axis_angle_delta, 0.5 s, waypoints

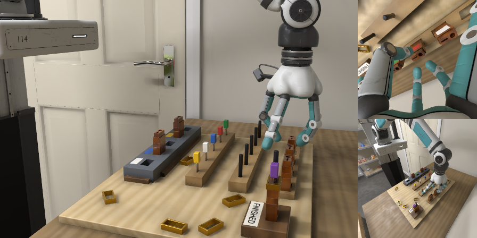R 716 133 110, -1 0 -100, 99 14 -1, 35, tips 0 -26 146, 112 -37 130, 15 20 146, -15 20 146, -112 -37 130. Base. Camera 853 -639 343, -44 86 -25, 89 46 -1

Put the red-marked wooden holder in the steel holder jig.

position: 0.1 0.1 -1.5; rotation: 0.16 -0.99 -0.03 0.4; gripper: 3.1; thumb: 0.0 0.3 0.0; index: 0.0 0.0 0.0; middle: -0.2 -0.2 0.0; ring: 0.1 -0.2 0.0; little: 0.0 0.0 0.0
base: 0.0 0.0 0.0
